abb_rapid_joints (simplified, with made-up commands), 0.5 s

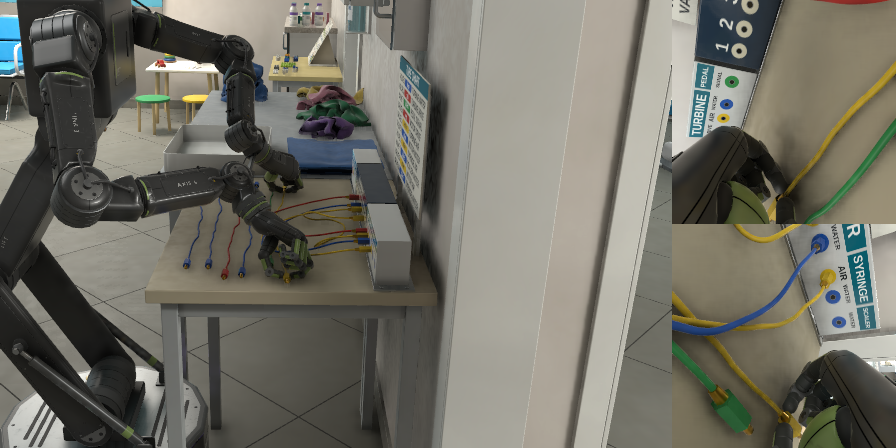R joints 12 41 -33 104 -6 -75 29, 463 -360 -2, 1 -54 -84, 100 0 1, 2, tips 17 35 105, 18 60 106, 6 44 71, -10 40 63, -21 39 57. L joints 73 28 -119 103 24 -90 86, 453 200 1, 0 55 -84, -100 0 0, 0, tips 17 -37 107, 19 -56 108, 7 -43 74, -10 -40 66, -21 -39 60. Torso joints 465. Base. Camera 467 -1667 597, 6 94 -34, 100 -5 3
T_ROB_R: MoveAbsJ [11.7,41.2,-33.3,103.9,-5.9,-74.6,29.5], v10, fine, tool0;
T_ROB_R: g_MoveTo 1.6;
T_ROB_R: Set_thumb [17.1,35.0,104.5];
T_ROB_R: Set_index [18.4,59.6,105.6];
T_ROB_R: Set_middle [6.5,43.6,71.2];
T_ROB_R: Set_ring [-9.7,40.2,63.3];
T_ROB_R: Set_little [-20.9,39.3,57.0];
T_ROB_L: MoveAbsJ [72.9,28.1,-118.8,102.8,24.3,-89.8,85.9], v10, fine, tool0;
T_ROB_L: g_MoveTo 0.0;
T_ROB_L: Set_thumb [17.3,-36.6,106.7];
T_ROB_L: Set_index [18.6,-55.9,108.0];
T_ROB_L: Set_middle [6.7,-43.4,74.3];
T_ROB_L: Set_ring [-9.8,-40.3,66.0];
T_ROB_L: Set_little [-21.3,-39.3,59.5];
Set_torso [465.2];
Set_base [0.0,0.0,0.0];

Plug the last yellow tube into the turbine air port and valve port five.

T_ROB_R: MoveAbsJ [11.4,41.0,-33.7,103.1,-5.6,-74.1,29.4], v20, fine, tool0;
T_ROB_R: g_MoveTo 0.0;
T_ROB_R: Set_thumb [18.6,39.0,103.0];
T_ROB_R: Set_index [19.2,55.6,105.0];
T_ROB_R: Set_middle [6.5,43.7,65.2];
T_ROB_R: Set_ring [-9.7,40.2,57.7];
T_ROB_R: Set_little [-20.7,39.6,53.0];
T_ROB_L: MoveAbsJ [72.8,28.4,-119.0,102.9,24.3,-89.5,85.8], v10, fine, tool0;
T_ROB_L: Set_thumb [18.7,-41.4,103.6];
T_ROB_L: Set_index [20.1,-50.5,104.7];
T_ROB_L: Set_middle [6.7,-43.5,68.8];
T_ROB_L: Set_ring [-9.7,-40.3,60.5];
T_ROB_L: Set_little [-20.3,-40.3,55.1];
Set_base [-0.2,0.0,0.0];
